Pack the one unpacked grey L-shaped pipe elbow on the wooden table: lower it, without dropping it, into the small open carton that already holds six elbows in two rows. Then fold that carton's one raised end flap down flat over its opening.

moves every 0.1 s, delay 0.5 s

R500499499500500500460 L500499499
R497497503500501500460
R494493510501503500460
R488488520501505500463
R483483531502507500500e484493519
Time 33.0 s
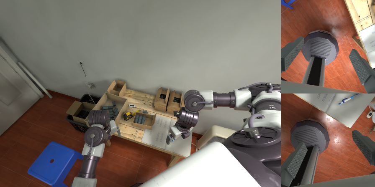C551 R550681319500600500590500544104e604585313 L457680317500600500589500545104e452634243

R479479539502509500500e478484527
R478476544502510500500e476479529
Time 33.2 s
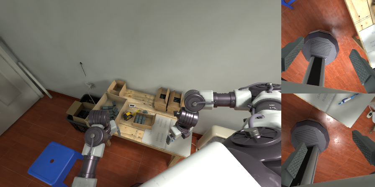C551 R550680320500600500590500544098e604585314 L457680318500600500589500545104e451634243

R477475545502510500500e474478528
R477475545503510500500e472476527
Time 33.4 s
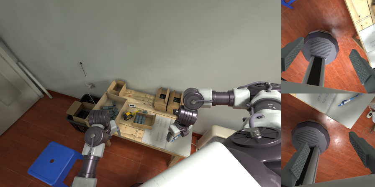C550 R547678324500600501591500541080e602585316 L457680318500600500589500545104e451634243

R478475544503510500500e472474525
R478475544503511500500e470473523
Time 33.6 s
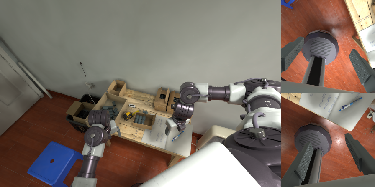C551 R543674332500600502594500535062e597582321 L457680318500600500589500545104e451634243

R477475545503511500500e468474521
R477475545503510500500e467479518
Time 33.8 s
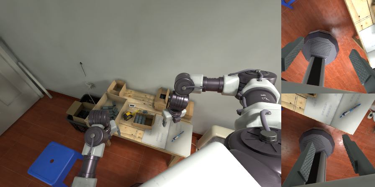C551 R539669342500600503596499528061e593577326 L457680317500600500589500545104e452634243

R477475545503510500500e465484516
R477476543502510500500e465481513
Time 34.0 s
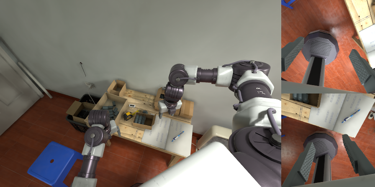C551 R534664351500600505598499521061e587572332 L457680317500600500589500545104e452634243

R477475544503510501500e462482513
R477475545503510500500e458486510
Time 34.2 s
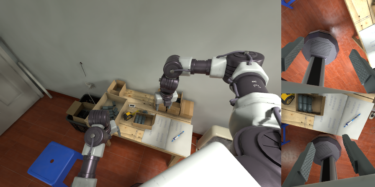C551 R530660361500600507599499513061e581566336 L457680317500600500589500545104e452634243

R478476543503510500500e454488509
R478476541503510500500
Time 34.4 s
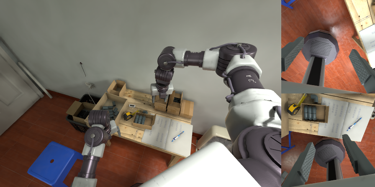C551 R525655370501600509600499506061e574563339 L457680317500600500589500545104e452634243

R483481533502508500500
R488486523502505500500e463493501
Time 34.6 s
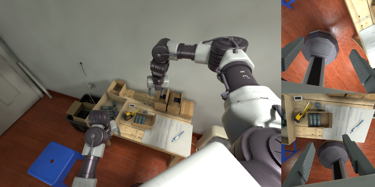C551 R521650380501600510600499498061e566559342 L457680317500600500589500545104e452634243

R494491513502503500500e476493501
R498495504 L500499498
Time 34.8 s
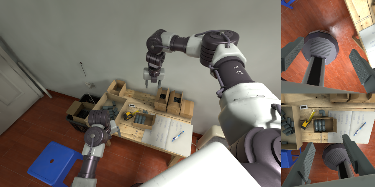C551 R516644389501599511600500491061e557555344 L457680317500600500589500545104e452634243

hold
hold
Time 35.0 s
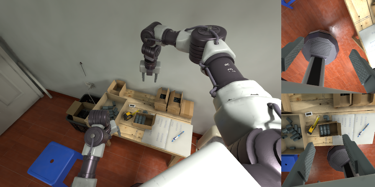C551 R512641397502599512599500485061e548554345 L457680317500600500589500545104e452634243

hold
hold
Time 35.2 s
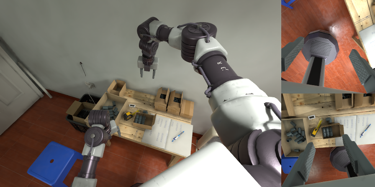C551 R511638401502599513598500482061e544551345 L458680317500600500589500545104e452634243

hold
R499499496
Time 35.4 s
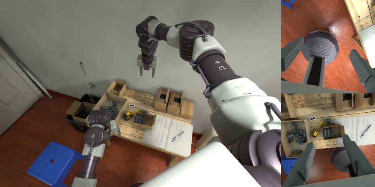C551 R511638401502599514598500482061e543551345 L457680317500600500589500545104e452634243

R500499495
hold
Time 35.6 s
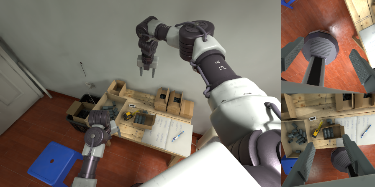C551 R511639401502599514598500482061e543551345 L457680317500600500589500545104e452634243

R500498497
hold
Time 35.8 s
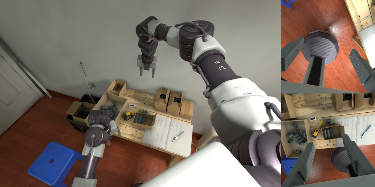C551 R511639401502599514598500482061e543551345 L457680317500600500589500545104e452634242

hold
hold
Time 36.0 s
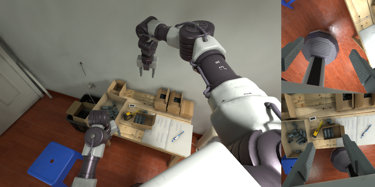C551 R510639400502599514598500482061e544551345 L457680317500600500589500545104e452634243

R500500498 L500501499
R500503498e494505500 L500503499e500503502
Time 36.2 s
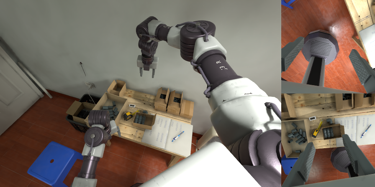C551 R511639400502599514598500482061e544551345 L457680317500600500589500545104e452634243

R500507497e494509500 L500507499e500507502
R500511497e495513500 L499510499e500512502
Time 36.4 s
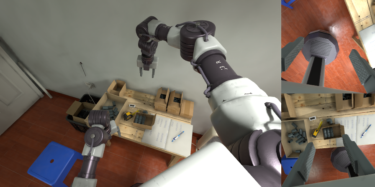C551 R510638400502599514598500482061e544551345 L457680317500600500589500545104e452634243

R499513498e495517500 L499514499e500514502
R500517498e495520500 L499517498e500518502
R500520498e495522500 L500520498e500520502
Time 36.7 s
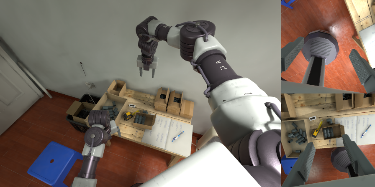C551 R510639400502599514598500482061e544552345 L457681317500600500589500545104e452635243

R500523498e495525500 L500523498e501521502
R500525498e494527500 L500527499e501521502
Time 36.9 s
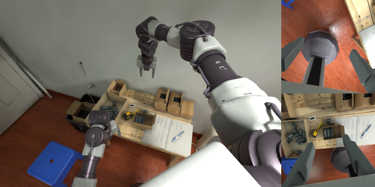C551 R510639400502599514598500482061e544552345 L457680317500600500589500545104e452635243

R500525497e494526500 L500526499e501521502
R500521498e495523500 L499521499e500521502
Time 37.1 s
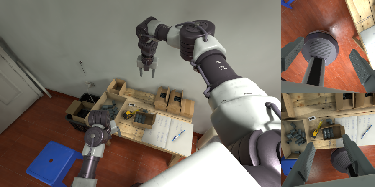C551 R510639400502599514598500482061e544553345 L457680317500600500589500545104e452635243

R500520498e495523500 L499520499e500521502
R500520498e495523500 L500521498e500521502
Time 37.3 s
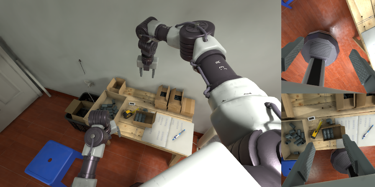C551 R510639401502599514598500482061e544553345 L457681317500600500589500545104e452635242

R500520497e495523500 L500521498e500521502
R499521497e495524500 L500521499e500521502
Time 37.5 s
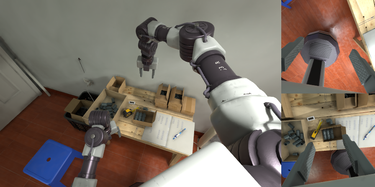C551 R510640400502599514598500482061e543554345 L457682317500600499589500545104e452635242

R499519498e495523500 L499520499e500521503
R500520498e495523500 L500521499e500521502
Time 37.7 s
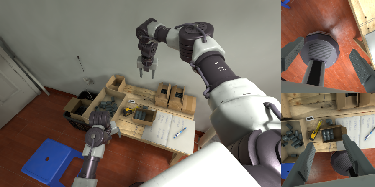C551 R510640400502599514598500482061e543553345 L457682317500600500589500545104e452635242

R500521498e495524500 L500522499e500521502
R500522498e495524500 L500521499e501521502
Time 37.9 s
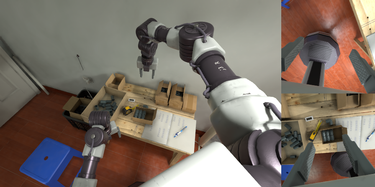C551 R511640401502599514598500482061e543553345 L457682317500600500589500545104e452636242

R500520498e495523500 L499520499e501521502
R500520498e496523500 L500521499e500521502
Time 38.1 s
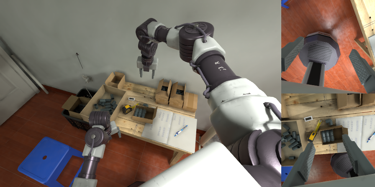C551 R510640400502599514598500482061e543553345 L457682317500600500589500545104e452635243

R500520498e496523500 L500521499e500521502
R500520498e495523500 L499520499e500521502
